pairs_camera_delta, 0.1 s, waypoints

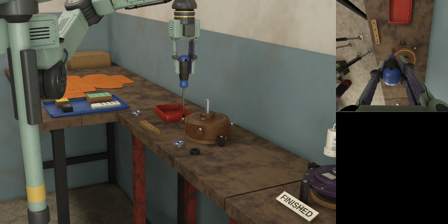R 49 -138 1394, 0 97 26, 94 -8 32, 31. Base. Camera 1282, 0 -96 -28

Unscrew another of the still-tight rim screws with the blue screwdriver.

position x=+0 y=+0 z=+0 rotation rx=+0.1 ry=-1.1 rz=-0.3 grip=-9 | base forward=+0 left=+0 turn_left=+0.0
